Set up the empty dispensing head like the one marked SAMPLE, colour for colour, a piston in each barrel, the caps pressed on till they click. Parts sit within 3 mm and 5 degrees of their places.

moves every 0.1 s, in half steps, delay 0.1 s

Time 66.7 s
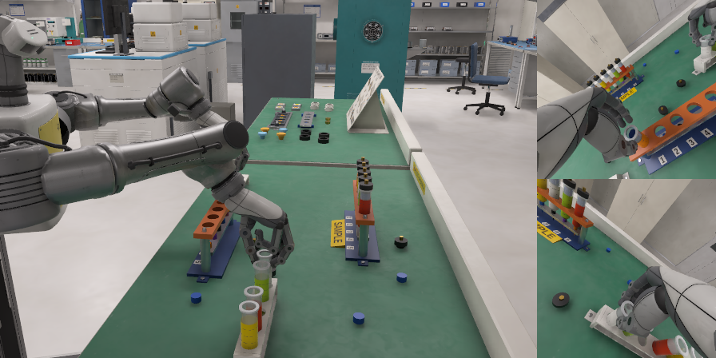C520 R502611466500600500599500487019t515531634i526565636m506568635r489544564e420552402 L476595553500600500401500514032t515473634i526426635m507425635r489457571e438571642

Rt501516495r500501497 Le476390519
Rt501516496r500501498 Le475392507
Rt501516496 Le474402501
Rt501516496r500502499
Rt501516496 Le494478499
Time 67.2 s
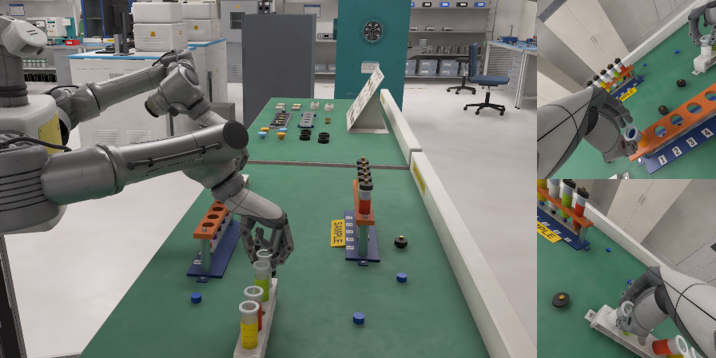C520 R502611466500600500599500487019t515531634i526564636m506568635r489546561e420552402 L476595553500600500401500514032t515473634i526426635m507425635r489457571e432543645

Rt501516495
R498498502t501516495
Rt501516495 L496500502
R498490502t501516495 L496494502
R498470502t501516495 L498486504
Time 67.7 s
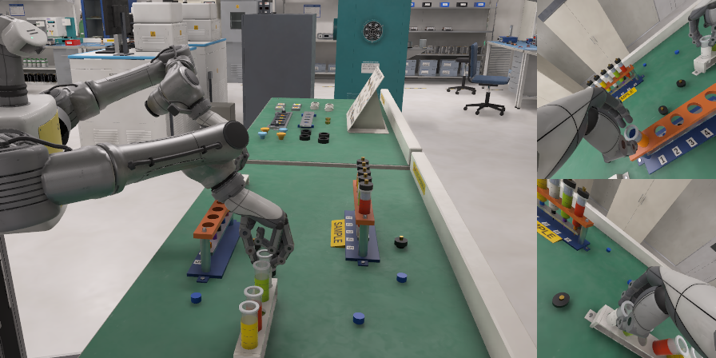C520 R502611466500600500599500487019t515531634i526564636m506568635r489547560e420552402 L475595553500600499401500514032t515473634i526426635m507425635r489457571e431540645

R498444502t501516496 L499478512500498500500
R496416502t501516496 L501478528
R491400513t501516496 L505484546500498500500t499503500i500497500m500497500
R483400536t501516495 L508494563500496500500t499506500i500494500m500494500
R472416561t502519494m500493497 L510500575500496500500
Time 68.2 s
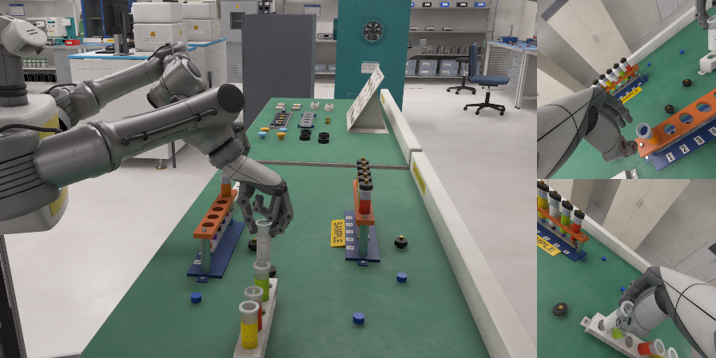C520 R501593467500600500599500486019t515531634i526564636m506568635r489547560e420548403 L477591560500600500401500512035t514475634i526424635m507424635r489457571e428538650

R462440582t502521494i498489496m500492497 L510504579500496500500
R455460597t502522493i498488496m500491496 L510506579500496500500
R452480603t502522493 L510506577500494500500
R450490605t502522493 L512506575
R448496606t502522493 L509504573502496498500
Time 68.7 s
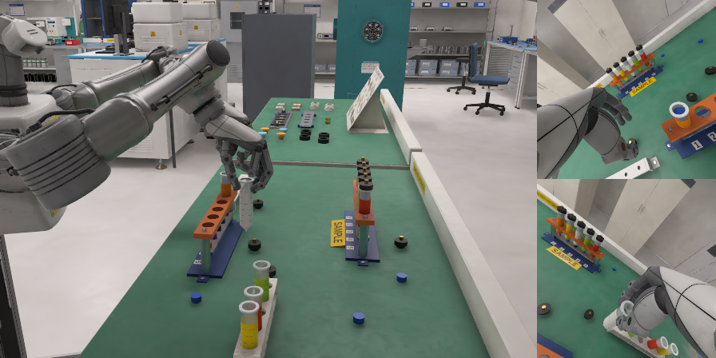C520 R491582490500600500599500486018t515532634i527564636m507568635r489547560e433546411 L480592580499600499400499508044t514479634i526420635m507420635r489457571e418541664

R448498606t502522493 L509504565502496500500
R450500605t502522493 L505504552500496500500
R452500605t502522493 L504502538
R452500601t502522493 L502500522
R455504591t502522493 L499498510
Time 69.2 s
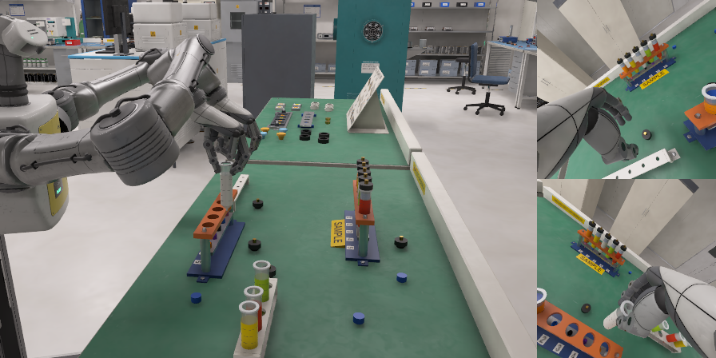C520 R479582517500600500599500486018t515532634i527564636m507568635r489547560e453545433 L482594594500600500400500505044t514479634i526420635m507420635r489457571e410544672

R467514568t502522493 L498498502
R478520540t502522493
R490516517t502522493
R496508502t502520494m500492497
Rt501515496i498491497m500494498
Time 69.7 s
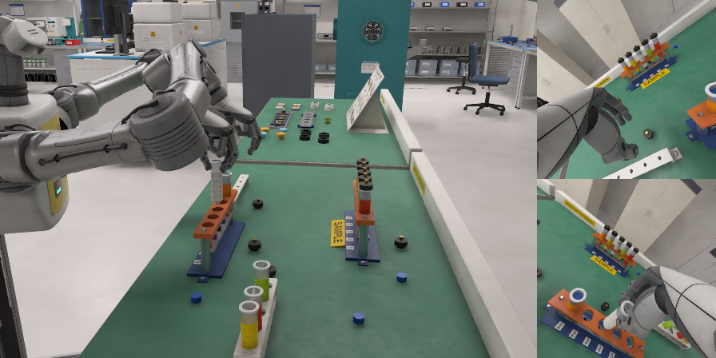C520 R473585530500600500599500486018t515532634i527564636m507568635r489547560e462545449 L483594595500600500400500505044t514479634i526420635m507420635r489457571e409544673

Rt501515496
Rt501516496
Rt501516496
R498504500t501516495
R496516500t501516495
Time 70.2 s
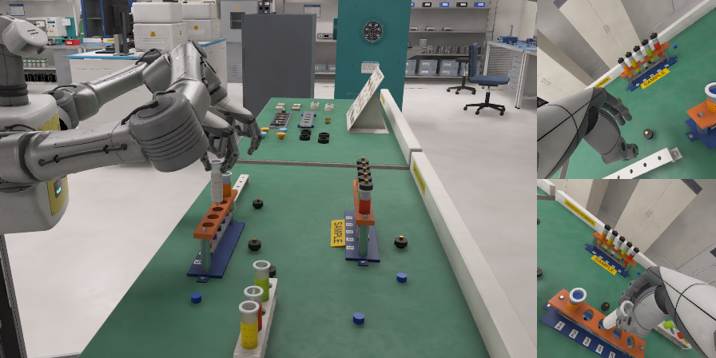C520 R473586530500600500599500487019t515531634i527564636m507568635r489547560e462545449 L483594595500600500400500505044t514479634i526420635m507420635r489457571e409544673

R496528500t501516495
R496532500t501516496
R498534500t501516496
R498532500t501516496
R498532498t501516495
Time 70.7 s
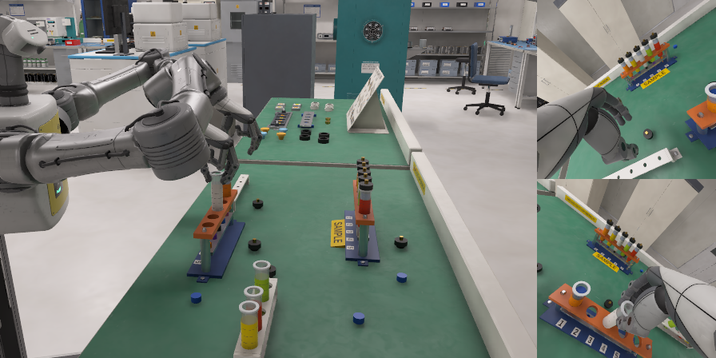C520 R473594530500600500599500487019t515531634i527564636m507568635r489547560e463549449 L483594595500600500400500505044t514479634i526420635m507420635r489457571e409544673

R498532498t501516495
R498528500t501510497i499494498m500496498
R496518500t500502500i500499500m500499500
Rt500499500i500501500m500501500
R498500498
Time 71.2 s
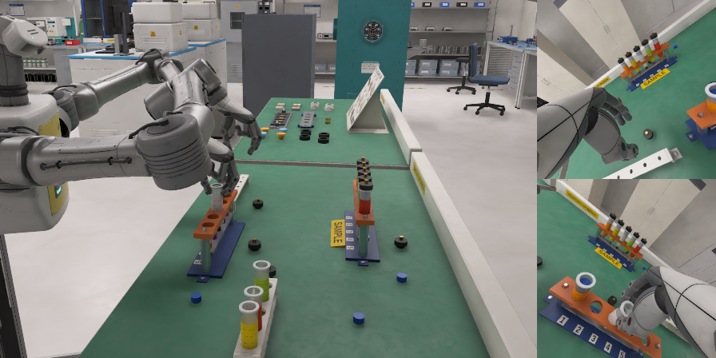C520 R472601530500600500599500487021t515530635i527565636m507569635r489547560e464553449 L483594595500600500400500505044t514479634i526420635m507420635r489457571e409544673

Ri500501500m500501500
Rt500499500i500501500m500501500
Rt499496500i500504500m500504500
Rt499493500i499511499m500507500r500498504
Rt499492500i499513500m500510500r500499505
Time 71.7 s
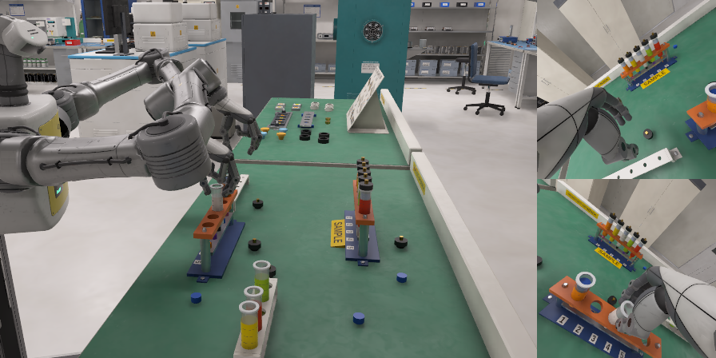C520 R472601530500600500599500487027t515527634i527569636m507572635r489547560e464554449 L483594595500600500400500505044t514479634i526420635m507420635r489457571e409544673

Rt499495500i499509500m500506500r500499506
Rt500499500r500499506
R498496500 L498498498
R498480500r500498504 L503500492500504500500
R498462498t501503500i500497500m500498500 L510502481500508500500
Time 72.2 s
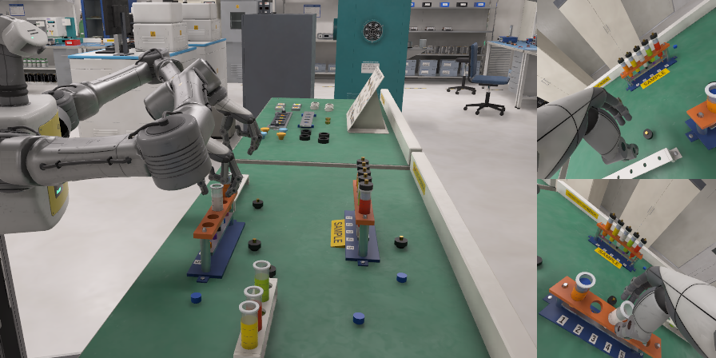C520 R472600530500600500599500487042t514522634i526580636m507580635r489544569e464554449 L483594595500600500400500506044t514479634i526420635m507420635r489457571e409544673

R503452492t501505500i500495500m500495500 L517504466500514500500
R513452485t501506499i500497499m500497499 L522508454500520500500
R533472465t500501500i500498500m500499500 L526510443500524498500
R553498444t500502500i500498500m500499500 L528510437500526498500
R565518429t500508498i499495499m499495499r500501498 L525510433500528498500
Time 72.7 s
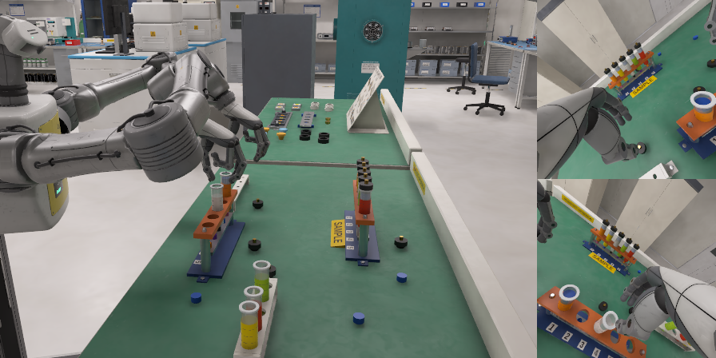C520 R477591525500600500599500487033t515527634i526576635m507576635r489543571e461549445 L488596584500600500402500522044t514479634i526420635m507420635r489457571e416546667

R571528423t500500499i500499500m499500500r500501500 L523510431500530500500
R571530423t500498500i500501500m500500501r500500501 L519512432500528500500
R571530425 L517512432498528498500
R571530425i500501500 L515512432498528498500
R573532424 L511510431498528498500
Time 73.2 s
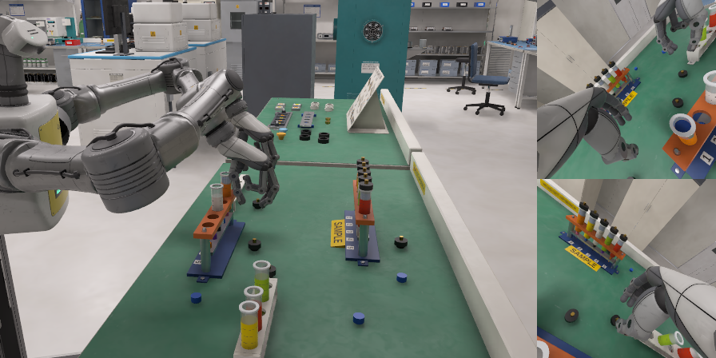C520 R496599506499600500599501487031t515527634i525574635m507575636r489543572e450554426 L495599566500600500412499547044t514479634i526420635m507419635r489457571e427550657

R573532424m500500499 L507512429500528498500
R571532425 L503514431500528498500
R571530425 L501518432498528500500
R571530425 L499520434498528500500
R571532425 L495528434498526498500
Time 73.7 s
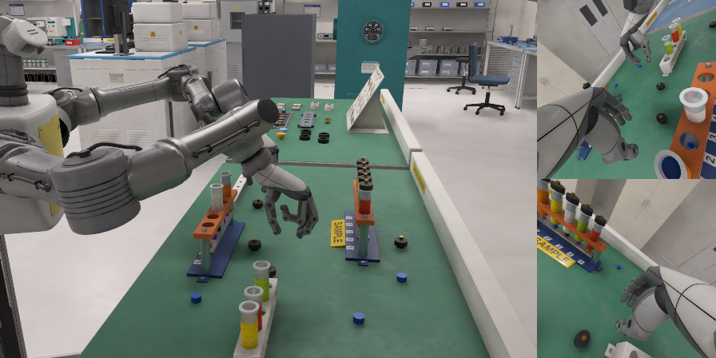C520 R516607485499600500599501487031t515527634i525574635m507574635r489543572e442558416 L497604547499600500427499568044t514479634i526420635m507419635r489457571e436554644

R573532426 L492534437500526498500
R573530426 L490544443500524500500
R571532427 L491552449498520500500
R571532427 L490558461498516498500
R567534431 L491560473500512498500
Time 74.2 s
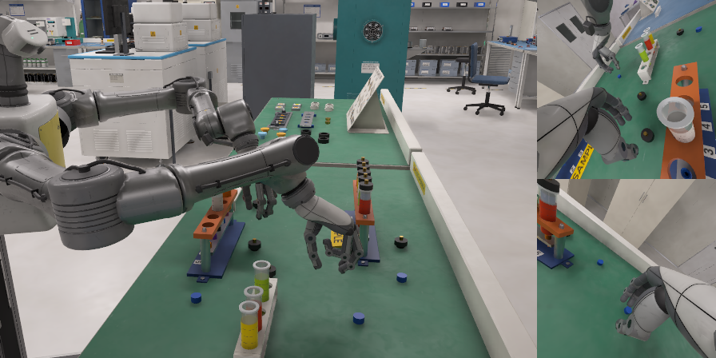C520 R533615467499600500599501487031t515527634i525574635m507574635r489543572e440563414 L495614532499600500441499581044t514479634i526420635m507419635r489457571e442561633

R553534444 L495554486
R537536464 L495544494498502500500
R519526484 L496526500
R504514498 L496512500
R498502502
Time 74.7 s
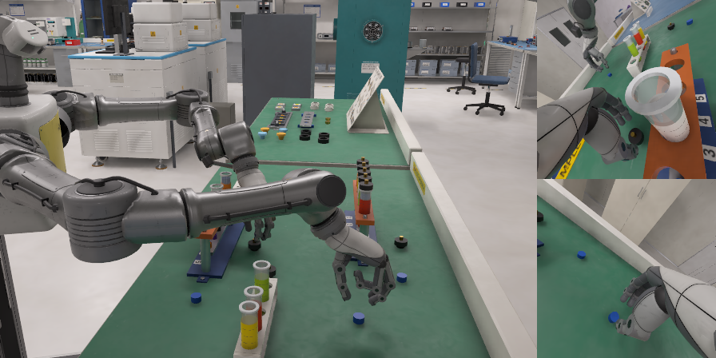C520 R546624454499600500599501487031t515527634i525574635m507574635r489543572e443569416 L494627528500600500446500584044t514479634i526420635m507419635r489457571e443570630

L498500502
hold
hold
hold
L498512500
L500526500t500498500i500501500m500501500
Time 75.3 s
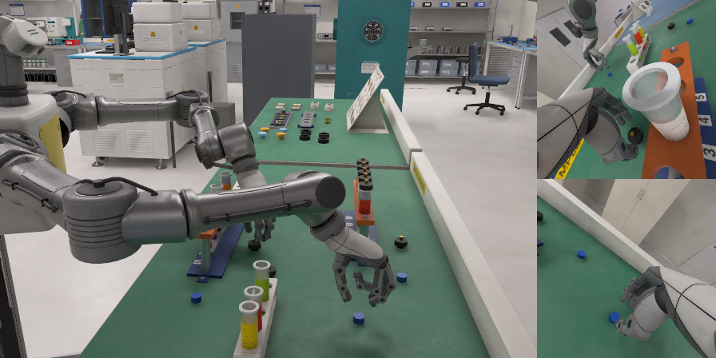C520 R546625454500600500599500487031t515527634i525574635m507574635r489543572e443569416 L494627528500600500446500584044t514479634i526420635m507419635r489457571e443571630

L500530500502502500500t501494500i500505500m500505500
L498522500
L496510500500500498500t501495500i500505500m500505500
Lt501496500i500505500m500505500
L498498502i500505500m500505500
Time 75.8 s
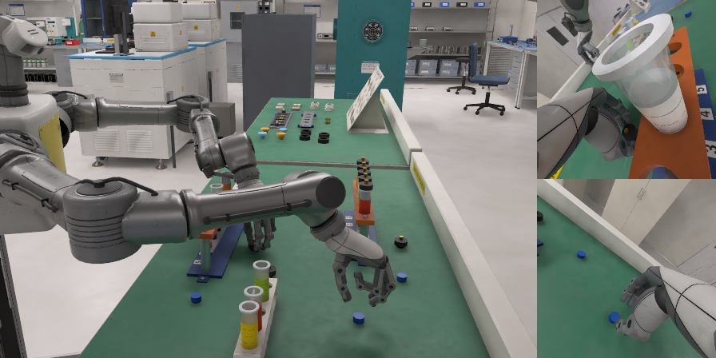C520 R546625454500600500599500487031t515527634i525574635m507574635r489543572e443569416 L495633528500600500447500585033t515473634i526425635m507425635r489457571e443575629

Lt501496500i500505500m500505500
Lt500501500i500501500m500501500
Lt501493498i499503499m500503499r500500499
Lt501484496i499507498m499506497r500500497
Lt502478494i499510497m499509496
